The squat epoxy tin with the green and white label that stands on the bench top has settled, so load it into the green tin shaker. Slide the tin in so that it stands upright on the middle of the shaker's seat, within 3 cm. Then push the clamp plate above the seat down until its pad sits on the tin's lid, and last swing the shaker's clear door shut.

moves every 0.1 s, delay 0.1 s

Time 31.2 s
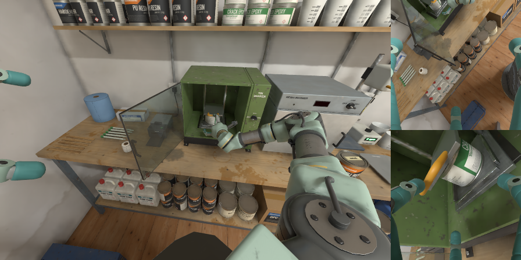C537 R529621420487525596504597476110t500446648i559534647m441534647e589567336 L441531280541565564582503443142t500582647i571459647m429459647e371542225

R490463467496501499500t500487499
R482452470496500499500
R476441472496499499500e502482500
R473435475496499499500e498480503
R470432478497498499500e492479506
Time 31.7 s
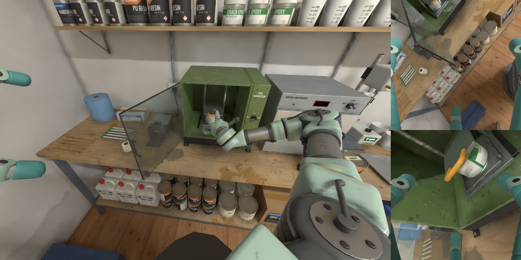C537 R525607407488529595504596471119t500433647i559534647m441534647e595563333 L441531280541565564582503443142t500582647i571459647m429459647e371542226

R469431481497498499500e486479509
R467431483498498499500e481476512
R467431485498498499500
R465432485498498498500
R464432486497498498500
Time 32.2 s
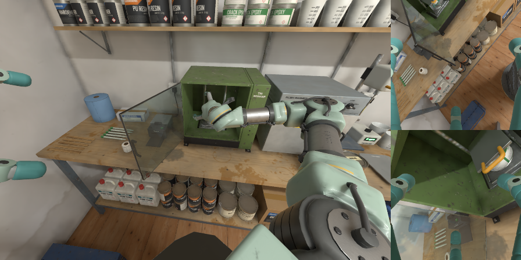C537 R513580400486533593506594467119t500433647i559534647m441534647e591554336 L441531280541565564582503443142t500582647i571459647m429459647e371542226

R460434486497498497500
R457436486496498496500
R452440485495498494500
R447444485494498493500e440451510
R441452485493499491500e432449506
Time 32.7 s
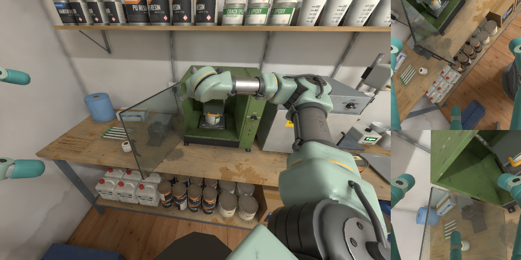C537 R497555395485538591512592463119t500433647i559534647m441534647e576539342 L441530280541565564582503443142t500582647i571459647m429459647e371542226

R436459485491499488500
R431471486490499486500
R428481486489499483500
R426494487488499482500
R426504487488500481500
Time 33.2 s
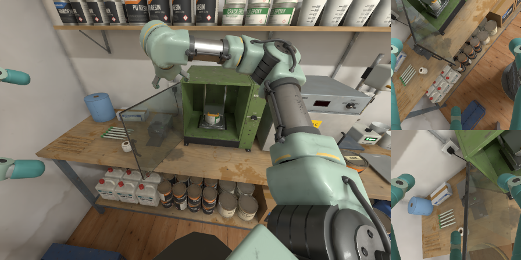C537 R472540390491551585527584452119t500433647i559534647m441534647e547520342 L441530280541565564582503443142t500582647i571459647m429459647e371542226

R428515485488500481500
R431524483489500481500
R437534481490500481500
R443541480491501483500
R454545479493501485500
